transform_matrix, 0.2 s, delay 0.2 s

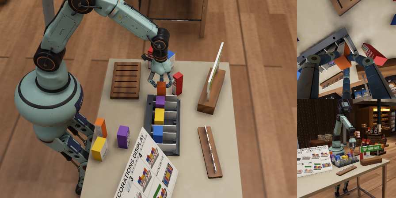R 482 -35 158, 2 -2 -100, 86 51 1, 31, tips 0 -30 146, 10 5 146, -26 15 146. Base. Camera 537 -1206 1389, -7 65 -75, 100 7 -2
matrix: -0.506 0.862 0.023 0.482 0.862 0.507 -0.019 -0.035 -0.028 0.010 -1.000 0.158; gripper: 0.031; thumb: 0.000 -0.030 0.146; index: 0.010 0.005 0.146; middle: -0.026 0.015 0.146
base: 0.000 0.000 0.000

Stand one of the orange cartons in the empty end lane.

matrix: -0.506 0.862 0.029 0.479 0.862 0.507 -0.013 -0.034 -0.026 0.018 -1.000 0.131; gripper: 0.016; thumb: 0.000 -0.022 0.143; index: 0.007 0.003 0.145; middle: -0.018 0.008 0.143
